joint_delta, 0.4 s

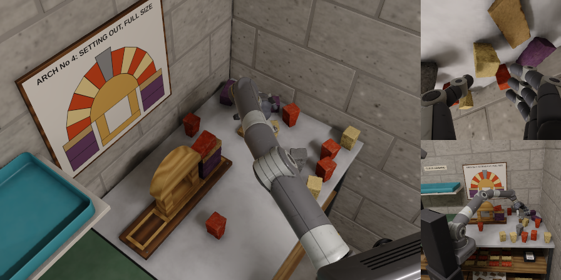R joints -12 68 -39 48 -16 72 -10, 833 -190 130, 11 -54 -84, 96 -18 23, 68, tips 0 -47 176, 30 44 178, 0 44 178, -30 45 178. Torso joints 735. Base. Camera -118 476 1376, 59 -25 -77, -40 -92 -1

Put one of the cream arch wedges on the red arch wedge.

R500504502505503488506501t500500500i500500500m500500500r500500500 B500500500
